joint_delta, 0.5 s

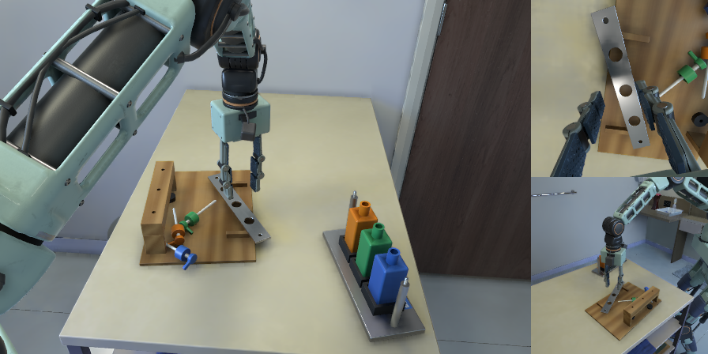R joints -11 57 28 73 -28 57 -30, 576 277 81, 0 0 -100, -96 29 0, 47. Torso joints 382. Base. Camera 84 -286 623, 58 58 -57, 72 -70 2

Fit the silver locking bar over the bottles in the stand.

R486510499491498500505500 B500500500
